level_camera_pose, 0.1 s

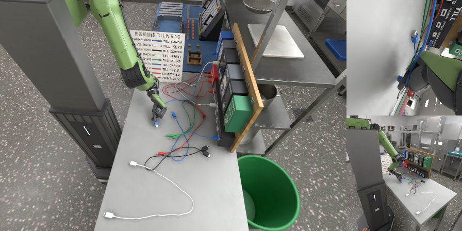R -81 781 560, -32 42 -85, 95 19 -27, 0, tips 3 50 120, 21 31 116, 7 46 63, -10 43 56. Base. Camera 1628, 2 79 61, 100 -2 0
R480695390468542415595519473000t500500500i500500500m500500500r500500500 B500500500

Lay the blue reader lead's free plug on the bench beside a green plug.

R480698390467542416594519472000t512506499i499504502m500499500
